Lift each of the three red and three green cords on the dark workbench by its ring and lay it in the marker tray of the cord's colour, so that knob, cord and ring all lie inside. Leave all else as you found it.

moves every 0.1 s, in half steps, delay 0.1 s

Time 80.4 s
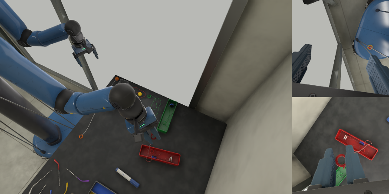C559 R505663301541588475413530462021e417653337 L410702434507600498416505445094e331668447

R559604471509520489500
R557600454507524485500
R559594458508524481500
R557588472508522478500
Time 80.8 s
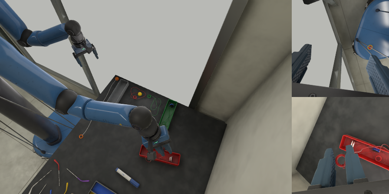C559 R518686294543587475410538479021e418651336 L410702434507600498416505445094e331668447

R539584491511520481500
R514578509514520486500
R485576527518520494500
R458576541522518502500
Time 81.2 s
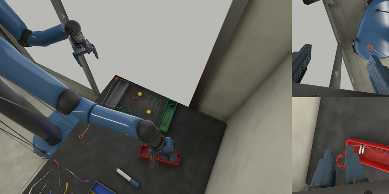C559 R524705294549584476413550498021e421649334 L411702434507600498416505445094e331668447

R431572544522518511500
R414562543521518518500
R416552534517516517500
R431548526514512514500
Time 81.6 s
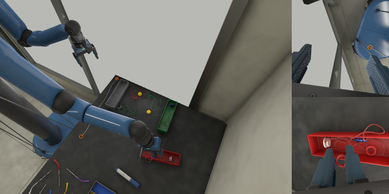C559 R508720303538591484410540517021e413655338 L410702434507600498416505445094e331668447

R460548513509508508500
R487548503
R500530500
hold
